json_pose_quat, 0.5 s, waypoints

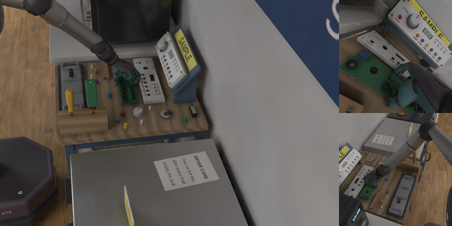R 645 -157 16, 1 -4 -100, 100 -6 1, 73, tips 15 2 125, 23 90 125, 6 90 125, -10 40 66, -21 39 59. Base. Camera 345 -1742 1209, 24 72 -65, 96 -27 5
{"arm": {"position": [0.645, -0.157, 0.016], "rotation": [0.020, 0.729, 0.684, -0.011], "gripper": 0.073, "thumb": [0.015, 0.002, 0.125], "index": [0.023, 0.090, 0.125], "middle": [0.006, 0.090, 0.125], "ring": [-0.010, 0.040, 0.066], "little": [-0.021, 0.039, 0.059]}, "base": [0.000, 0.000, 0.000]}

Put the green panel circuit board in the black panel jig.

{"arm": {"position": [0.645, -0.157, 0.017], "gripper": 0.057, "thumb": [0.015, 0.007, 0.124], "index": [0.024, 0.088, 0.125], "middle": [0.006, 0.086, 0.125], "ring": [-0.010, 0.040, 0.063], "little": [-0.021, 0.039, 0.056]}}
